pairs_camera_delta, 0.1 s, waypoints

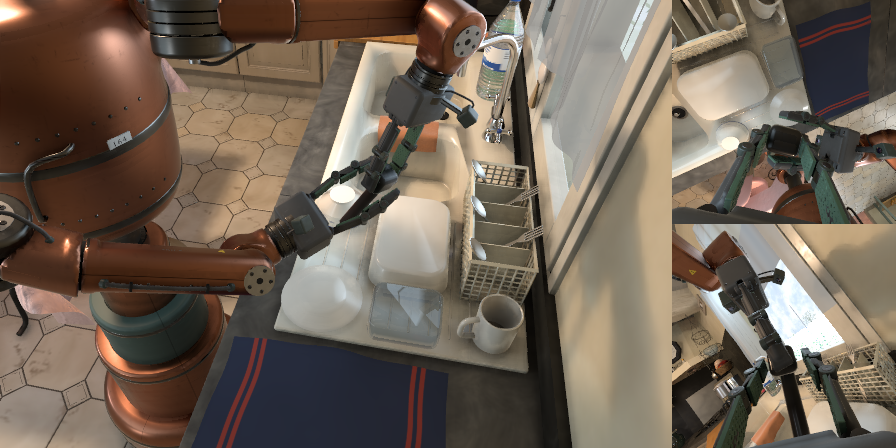R 71 -74 898, 83 -50 23, 55 80 -24, 60. L 82 -86 892, -31 72 62, -69 27 -67, 49. Camera 882, 0 -69 -73

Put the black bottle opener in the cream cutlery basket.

R: position x=-45 y=+27 z=-13 rotation rx=+0.1 ry=+0.1 rz=+0.2 | L: position x=+3 y=-1 z=+0 rotation rx=+0.0 ry=+0.1 rz=-0.1 grip=-9
